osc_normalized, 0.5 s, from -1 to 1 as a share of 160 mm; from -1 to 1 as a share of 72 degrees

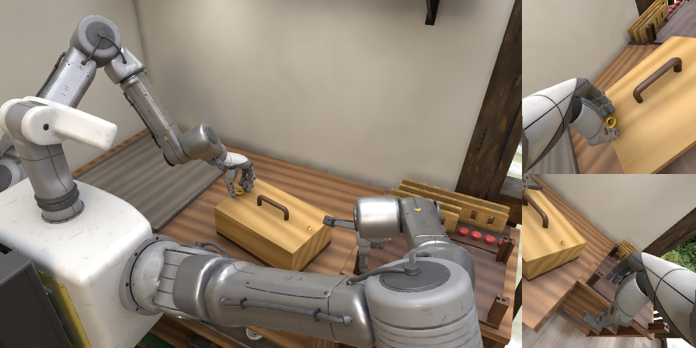R 446 -443 176, 0 0 -100, 100 9 0, 70, tips 12 8 134, 25 94 136, 6 94 135, -11 94 131. L 570 -25 129, -1 -1 -100, -95 32 0, 31, tips 15 -27 134, 25 -74 136, 7 -74 136, -11 -74 131. Base. Camera -247 -572 866, 71 41 -57, 49 -87 -2

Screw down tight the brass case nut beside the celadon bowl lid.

[0.000, -0.002, -0.001, 0.000, 0.000, 0.000, -0.35, 0.000, 0.000, 0.000, 0.000, 0.000, 0.000, 0.000, 0.000, 0.000, 0.000, 0.000, 0.000, -0.003, 0.009, -0.003, 0.001, 0.002, 0.729, 0.41, 0.000, 0.000, 0.000, 0.000, 0.000, 0.000, 0.000, 0.000, 0.000, 0.000, 0.000, 0.000, 0.000, 0.000, 0.000]
